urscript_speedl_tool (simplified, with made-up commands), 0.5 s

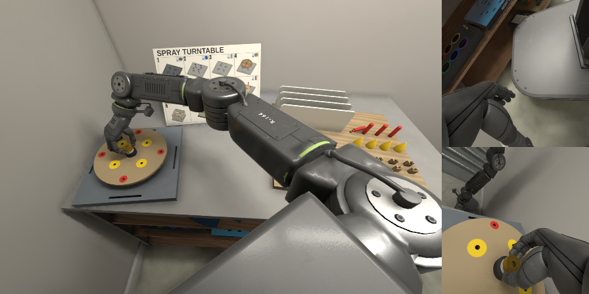R -309 455 357, 0 100 0, -66 0 -75, 25, tips 12 20 105, 20 58 105, 5 58 105, -9 34 55, -18 32 50. L -248 943 -164, -14 89 -44, -27 -46 -84, 81, tips 13 10 103, 18 -89 104, 3 -90 105, -11 -90 102, -24 -88 86. Base. Head -32 52. Camera 1375, 0 79 62, 100 0 0

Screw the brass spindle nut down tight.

right: speedl(in_tool([-0.001, 0.000, 0.000, 0.00, 0.00, 0.03]), a=5)
right: rq_move(229)
right: set_thumb([0.002, 0.010, -0.002])
right: set_index([-0.002, -0.008, -0.001])
right: set_middle([0.000, -0.009, -0.003])
right: set_ring([0.000, 0.000, -0.007])
right: set_little([0.001, 0.001, -0.006])
left: speedl(in_tool([0.000, 0.000, 0.000, 0.00, 0.00, 0.00]), a=5)
left: rq_move(0)
left: set_thumb([0.000, 0.000, 0.000])
left: set_index([0.000, 0.000, 0.000])
left: set_middle([0.000, 0.000, 0.000])
left: set_ring([0.000, 0.000, 0.000])
left: set_little([0.000, 0.000, 0.000])
set_base([0.000, 0.000, 0.000])
set_head([0.00, 0.00])
